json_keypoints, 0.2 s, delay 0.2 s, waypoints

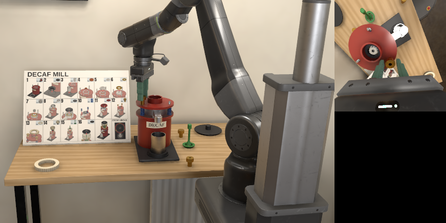R 553 244 215, 0 0 -100, -88 48 0, 34. Base. Camera -926 435 652, 93 -18 -32, -18 -98 3
{"arm": {"points": [552.8, 244.2, 334.9, 576.8, 231.1, 215.0, 529.0, 257.2, 214.9]}, "base": [0.0, 0.0, 0.000]}

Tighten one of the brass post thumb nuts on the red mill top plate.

{"arm": {"points": [553.1, 244.7, 334.9, 578.3, 253.7, 214.9, 527.9, 235.4, 214.9]}, "base": [-0.2, 0.2, -0.001]}
